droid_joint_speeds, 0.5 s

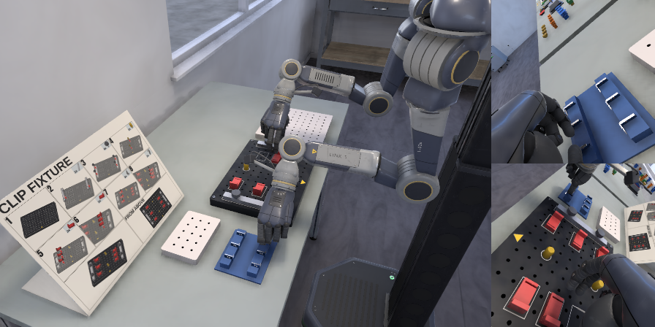R joints -8 20 -7 82 37 -88 -68, 439 -8 62, 0 1 -100, 7 100 1, 51, tips 15 13 124, 24 79 125, 6 79 125, -10 40 61, -22 41 54. L joints 48 -5 -42 96 -47 -88 84, 357 358 16, 0 12 -99, 0 -99 -12, 3, tips 18 -33 106, 18 -60 107, 6 -43 74, -10 -40 66, -21 -39 60. Torso joints 724. Base. Camera 196 962 709, 28 -76 -59, -94 -35 1

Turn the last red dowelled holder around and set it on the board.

[0.01, -0.40, 0.14, 0.51, -0.59, 0.49, 1.16, 0.45, 0.000, 0.000, 0.000, 0.000, 0.000, 0.000, 0.000, 0.000, 0.000, 0.000, 0.000, 0.006, 0.002, -0.003, 0.007, 0.00, 0.00, 0.00, 0.00, 0.00, 0.00, 0.00, 0.96, 0.000, 0.000, 0.000, 0.000, 0.000, 0.000, 0.000, 0.000, 0.000, 0.000, 0.000, 0.000, 0.000, 0.000, 0.000, 0.000, 0.000, 0.000, 0.000]
